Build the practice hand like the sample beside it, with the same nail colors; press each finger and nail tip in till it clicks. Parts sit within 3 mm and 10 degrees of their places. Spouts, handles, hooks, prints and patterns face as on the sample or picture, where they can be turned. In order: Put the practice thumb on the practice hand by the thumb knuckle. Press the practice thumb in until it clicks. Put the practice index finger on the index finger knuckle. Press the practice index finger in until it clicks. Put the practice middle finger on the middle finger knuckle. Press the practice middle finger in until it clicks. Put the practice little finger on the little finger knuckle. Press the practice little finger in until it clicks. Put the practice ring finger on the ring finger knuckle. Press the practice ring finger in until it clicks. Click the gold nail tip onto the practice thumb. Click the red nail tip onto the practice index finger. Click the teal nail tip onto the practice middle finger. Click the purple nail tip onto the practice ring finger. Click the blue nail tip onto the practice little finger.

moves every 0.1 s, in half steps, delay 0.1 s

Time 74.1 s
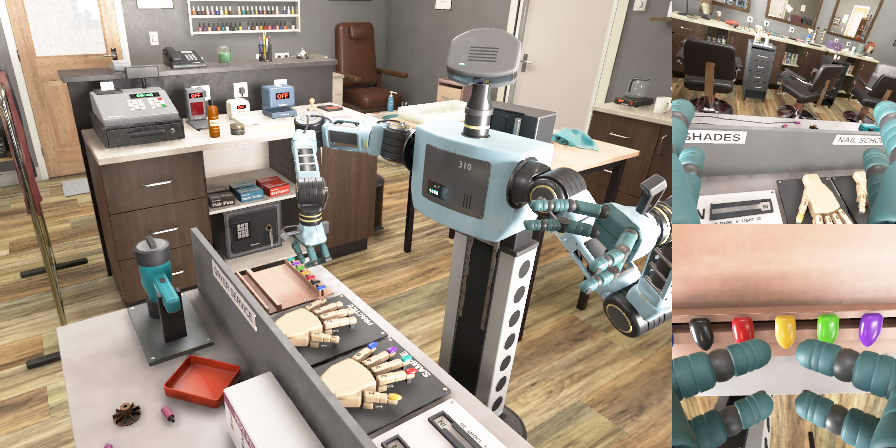C525 R485667538500600500448500586013t519485609i519514609m481514609r481485609e481592612 L581577401404507473472476593112t519566631i519434631m481434631r481566631e651637452

hold
hold
R498510501500498500500
R497522502501496502500
R497526502
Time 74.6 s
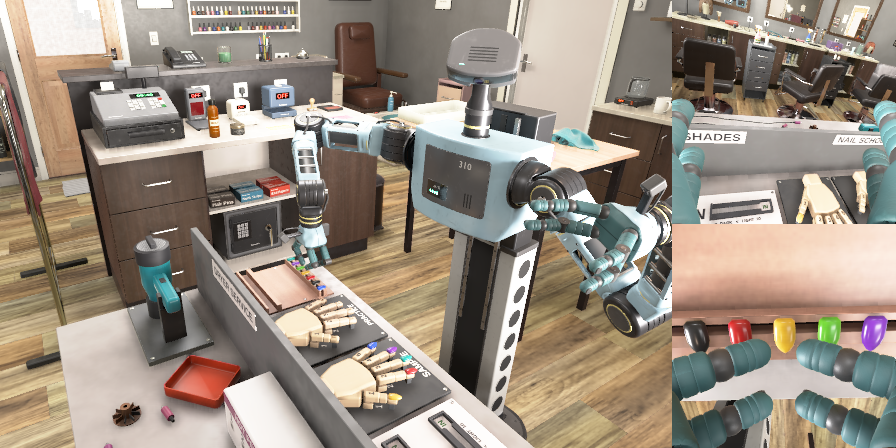C525 R485669538500600500448500586013t519485609i519515609m481515609r481485609e481592612 L581577401404507473472476593112t519566631i519434631m481434631r481566631e651637452

R498520501
R500512500500498500500
hold
hold
